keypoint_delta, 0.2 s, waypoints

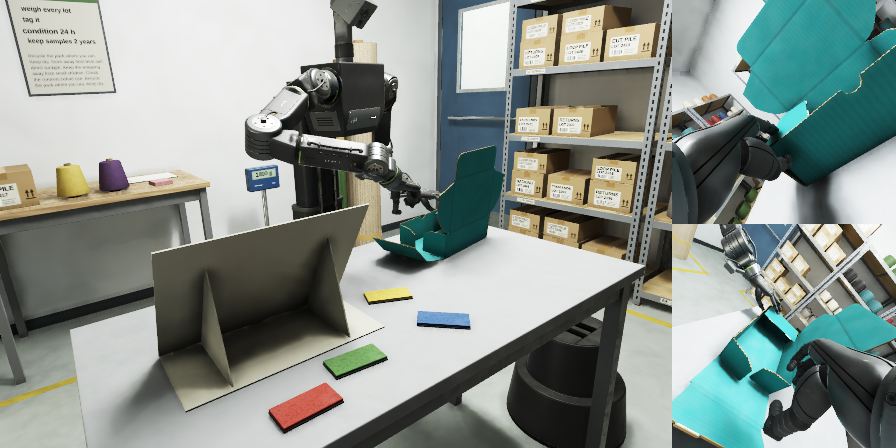R 181 328 1170, 14 99 4, 76 -13 64, 27, tips 13 12 91, 13 67 92, 5 37 62, -8 34 55, -18 32 50. L 342 428 1463, 42 86 -31, -69 52 51, 46, tips 13 -43 101, 15 -99 99, 6 -103 101, -12 -97 101, -28 -95 81. Base. Camera 1281, -2 29 96, 100 5 0

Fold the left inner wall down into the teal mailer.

R458501454508499515500497509t500500500m500500499r500500500l500500500 L503504499507493495487511509t503495498i497501501m499507503r504502500l499499498 B500500500
